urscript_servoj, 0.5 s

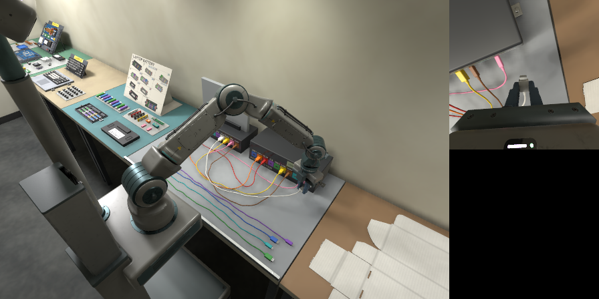R joints 13 55 -37 83 37 55 -43, 546 -345 83, -1 0 -100, -29 -96 0, 19. Torso joints 542. Base. Camera -180 -532 890, 58 49 -66, 64 -77 -1
servoj([0.2188, 0.9607, -0.6482, 1.4526, 0.6448, 0.9513, -0.7482])
rq_move(211)
set_torso([0.542])
set_base([0.000, 0.000, 0.0000])

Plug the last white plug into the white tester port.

servoj([0.2492, 1.0589, -0.5860, 1.3028, 0.6221, 0.9610, -0.9346])
rq_move(255)
set_base([0.000, 0.000, 0.0002])
